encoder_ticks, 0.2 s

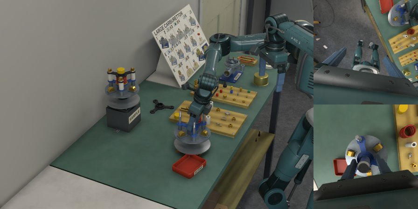R joints 86 23 -91 85 -108 91 -73, 541 -114 125, 19 -18 -97, -70 -71 -1, 56. L joints 133 32 -95 107 130 -97 76, 340 93 393, 0 0 -100, 0 -100 0, 110. Torso joints 431. Base. Camera 1136 1393 1198, -24 -82 -52, -96 29 -2
3026,2309,1008,3010,819,3080,1215,56,3561,2413,969,3261,3529,946,2907,110,431,0,0,2048

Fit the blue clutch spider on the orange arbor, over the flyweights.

3026,2308,1008,3009,819,3080,1214,59,3561,2412,969,3261,3529,946,2907,110,431,0,0,2048
